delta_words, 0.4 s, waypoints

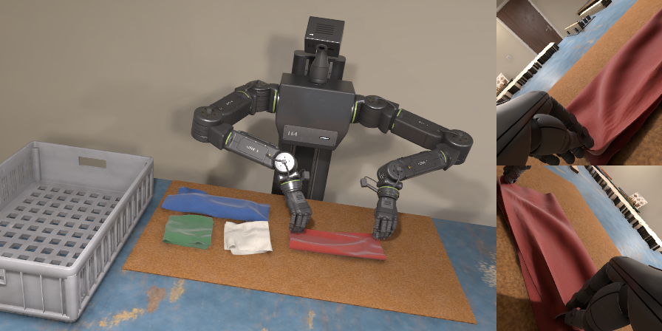R 238 787 1301, 2 100 -5, 47 -5 -88, 0, tips 12 32 105, 17 42 105, 2 38 105, -10 39 103, -23 40 91. L 471 783 1300, -5 98 -17, 22 17 96, 0, tips 11 -47 102, 19 -39 104, 2 -38 105, -10 -38 102, -23 -40 92. Base. Camera 807, 4 41 91, 99 -10 0

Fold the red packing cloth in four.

R left 2 away 4 tipaway 0 open 29t500481499i500522500m501526500r499527500l499527501 L away 4 tipaway 1 tipright 1 open 31t502534503i501472502m500472501r499472501l499473502 B500500500
